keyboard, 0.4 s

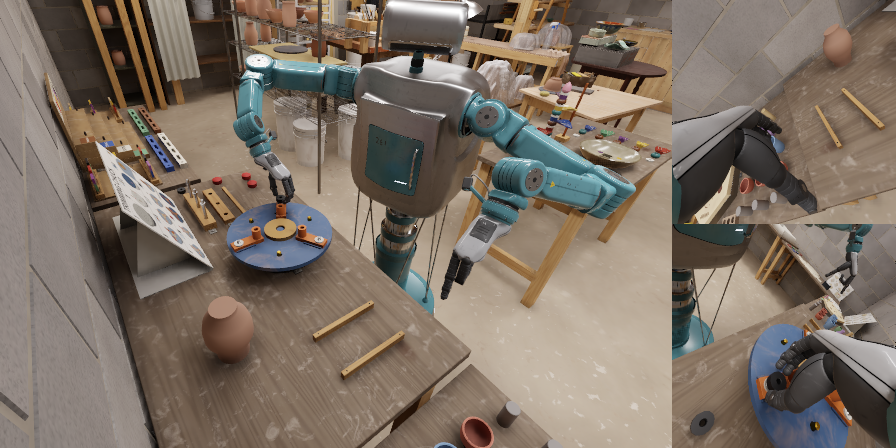R -152 581 891, 0 100 0, 74 1 -67, 35, tips 15 22 124, 24 71 125, 6 72 125. L 263 493 474, 0 100 1, 65 0 76, 72, tips 15 12 123, 16 -106 124, 6 -44 74. Base. Camera 706, 2 61 79, 100 -3 0

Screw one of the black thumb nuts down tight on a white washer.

R> q43 L> x1
